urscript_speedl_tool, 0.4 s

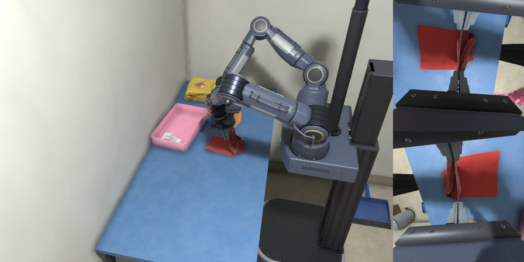R 151 1054 1447, 19 97 -15, -91 23 33, 2. L 114 1055 1342, 24 97 0, 91 -23 -33, 2. Base. Camera 1159, -2 60 80, 100 3 0

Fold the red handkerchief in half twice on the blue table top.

speedl(in_tool([0.002, 0.107, 0.007, 0.20, 0.00, 0.02]), a=5) # right
rq_move(255) # right
speedl(in_tool([-0.002, -0.108, 0.005, -0.19, -0.02, -0.02]), a=5) # left
rq_move(255) # left
set_base([0.000, 0.000, 0.000])
